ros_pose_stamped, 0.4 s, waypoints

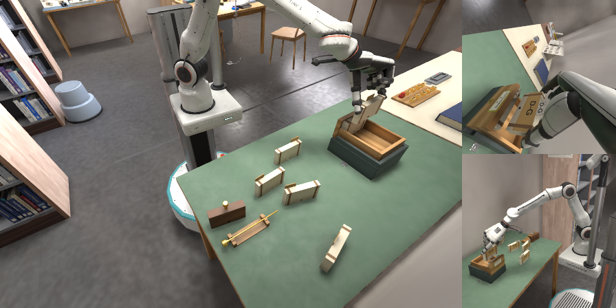R 541 540 1038, 50 12 -86, -14 99 6, 86, tips 21 -7 177, 22 137 179, 9 64 89, -15 60 80, -31 59 72. Base. Camera 993 -193 1492, -67 25 -70, 40 91 -6
pose: {position: {x: 0.5412, y: 0.5400, z: 1.0375}, orientation: {x: -0.058, y: 0.962, z: 0.046, w: 0.264}}
gripper: {position: 0.0862}
thumb: {thumb_x: 0.0214, thumb_y: -0.0072, thumb_z: 0.1775}
index: {index_x: 0.0217, index_y: 0.1365, index_z: 0.1791}
middle: {middle_x: 0.0090, middle_y: 0.0642, middle_z: 0.0891}
ring: {ring_x: -0.0146, ring_y: 0.0603, ring_z: 0.0799}
little: {little_x: -0.0310, little_y: 0.0591, little_z: 0.0724}
base: {forward: 0.0000, left: 0.0000, turn_left: 0.000}

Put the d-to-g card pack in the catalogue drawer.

pose: {position: {x: 0.5442, y: 0.5343, z: 0.9997}, orientation: {x: -0.048, y: 0.961, z: 0.080, w: 0.259}}
gripper: {position: 0.0710}
thumb: {thumb_x: 0.0210, thumb_y: 0.0060, thumb_z: 0.1799}
index: {index_x: 0.0216, index_y: 0.1234, index_z: 0.1812}
middle: {middle_x: 0.0091, middle_y: 0.0643, middle_z: 0.0891}
ring: {ring_x: -0.0149, ring_y: 0.0601, ring_z: 0.0795}
little: {little_x: -0.0303, little_y: 0.0589, little_z: 0.0729}
base: {forward: -0.0001, left: -0.0001, turn_left: 0.000}
